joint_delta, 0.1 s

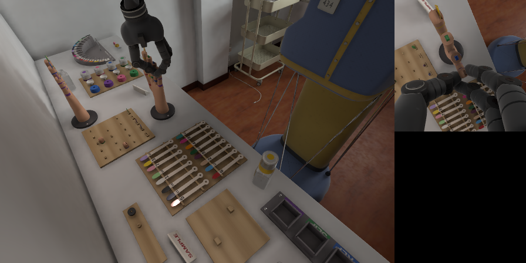R joints 129 32 -129 112 -75 30 3, 669 -243 1010, -16 -14 -98, -91 41 9, 0, tips 0 -9 175, 15 16 178, -15 -1 173. Torso joints 614. Base. Camera 853 331 1365, -32 -58 -75, -85 53 -5

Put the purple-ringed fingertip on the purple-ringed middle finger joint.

R493518502501512498513500t500529483i500470487m500487493 T499 B500500500
